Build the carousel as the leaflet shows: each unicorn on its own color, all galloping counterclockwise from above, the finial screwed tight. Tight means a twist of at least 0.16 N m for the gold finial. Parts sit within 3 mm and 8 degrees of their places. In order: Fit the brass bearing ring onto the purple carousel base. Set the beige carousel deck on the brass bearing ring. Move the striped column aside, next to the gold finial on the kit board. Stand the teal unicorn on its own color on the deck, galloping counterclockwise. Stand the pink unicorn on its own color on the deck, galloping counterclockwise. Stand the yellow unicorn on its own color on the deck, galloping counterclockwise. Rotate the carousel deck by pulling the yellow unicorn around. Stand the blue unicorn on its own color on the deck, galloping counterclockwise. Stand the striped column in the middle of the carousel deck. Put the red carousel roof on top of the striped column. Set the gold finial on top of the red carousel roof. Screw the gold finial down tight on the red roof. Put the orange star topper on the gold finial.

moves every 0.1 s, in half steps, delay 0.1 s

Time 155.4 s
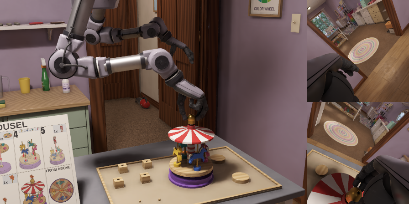C516 R531592531500600499599500512029t514523624i522568625m505566625r488542557l472540551e426546536 L535574690507600500400507494096t515512623i526395624m505394625r484394622l460398603e426535699

R499500498503392501500t501497500i500504500m500505500r500499506l501498505
R500498500503390501500t501501500r500499505l500499505
R500498500503392501500r500500504l500500504
R500500500503390501500
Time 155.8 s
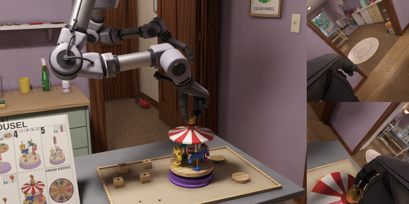C516 R531593531500600499562501579038t515520624i523573625m505573625r489540564l473538557e435540505 L535574690507600500400507494096t515512623i526395624m505394625r484394622l460398603e426535699

R499498498501390502500
R500498500501392502500r500500501
R501498502503414503500
R503498501502438504500
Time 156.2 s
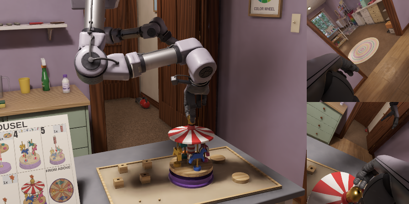C516 R530593531501600500489500599037t515521624i523573625m505573625r489540566l473538559e454542502 L535574690507600500400507494096t515512623i526395624m505394625r484394622l460398603e426535698

R501500497499466503500
R500500500
R500500500500498500500
R500500500
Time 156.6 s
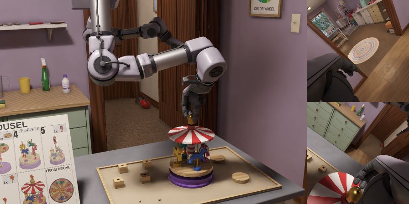C516 R530592531500600500468500595037t515521624i523573625m505573625r489540566l473538559e462545508 L535574690507600500400507494096t515512623i526395624m505394625r484394622l460398603e426535698

hold
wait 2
R500498500t500503500i500497500m500497500
R500496500500502500500t500504500i500496500m500496500
R500498500500504500500t500504500i500496500m500496500
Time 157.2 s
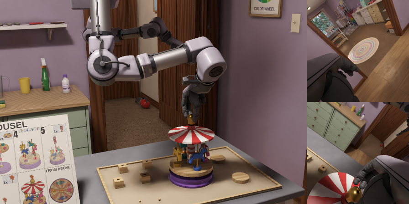C516 R531592531500600500468500595034t515522624i523571625m505571625r489540566l473538559e462545508 L535574690507600500400507494096t515512623i526395624m505394625r484394622l460398603e426535698

R500500500500504500500t500504500i500496500m500496500
R500500500500504500500t500503500i500496500m500496500
R500500500500504500500t500501500i500496500m500496500
Rt500498500i500496500m500496500
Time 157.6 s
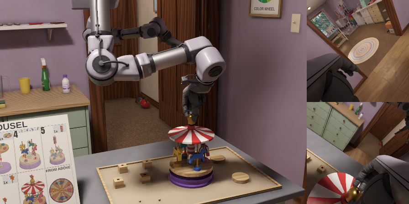C516 R531592531500600500471500596025t515526624i522567625m505566625r489540566l473538559e461545507 L535574690507600500400507494096t515512623i526395624m505394625r484394622l460398603e426535698

R500500500500502500500i500501500m500496500
R500500500500504500500i500501500m500498500
R500502500500508500500t500508499i500496499m500498499r500500499
R500502500500524500500t501514497i499492498m500495498r500500497l500500497
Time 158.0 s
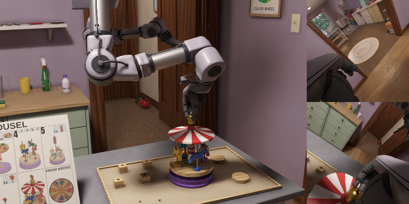C516 R530592531500600500473500596026t515524624i522566625m505564625r489540566l473538559e461545507 L535574690507600500400507494096t515512623i526395624m505394625r484394622l460398603e426535698

R499502498500546500500t501510498i500495499m500497499
R499502498500576500500t502510498i500495499m500496499r500500497
R500502500500596500500t502512497i499494498m500495498r500500497l500500498
R498502501500608500500t502514497i499492498m500494498l500500498
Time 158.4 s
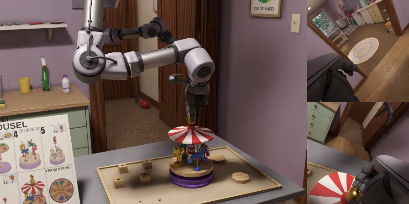C516 R531592531499600500515500599022t514527624i522565625m505563625r489540562l473538556e453541501 L535574690507600499400507494096t515512623i526395624m505394625r484394622l460398603e426535699

R498502501499610498500t502515496i499491498m500493497r500500497l500500498
R499502503499610498500t503517495i499490497m500492497l500501498
R499502503499610498500t503518495r500501497l500501498
R499502503499608498500l500501498
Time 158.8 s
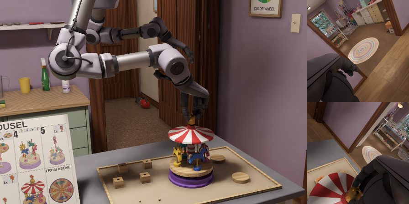C516 R531592531499600500582501558021t514527624i522564625m505562625r489540559l473538553e434540507 L535574690507600500400507494096t515512623i526395624m505394625r484394622l460398603e426535699

R499502503499604498500r500501498l500501498
R499502503497586499500
R499502503497564499500t505519494r500501499l500501499
R501502502498534501500
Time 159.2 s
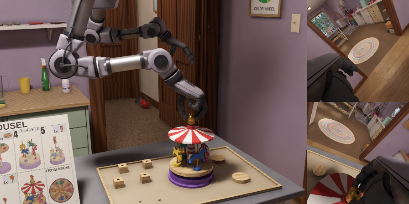C516 R531592531500600500600500493021t513527624i522564625m505563625r488542557l472540551e426546538 L535574690507600500400507494096t515512623i526395624m505394625r484394622l460398603e426535698

R501502502498512501500
hold
hold
R501502502500498500500t503514497i499493498m500495498
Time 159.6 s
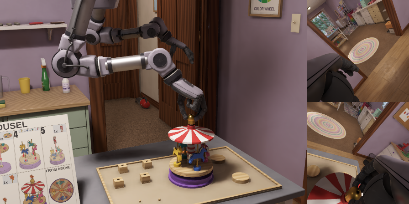C516 R531592531500600500599500484021t515527624i522564625m505562625r488542556l472540551e427546546 L535574690507600500400507494096t515512623i526395624m505394625r484394622l460398603e426535698

R501502502500494500500t501505499i500498499m500498499
R502502504500492500500t500499500i500501500m500501500
R499502503500490500500
R499502503502474499500i500501500m500501500
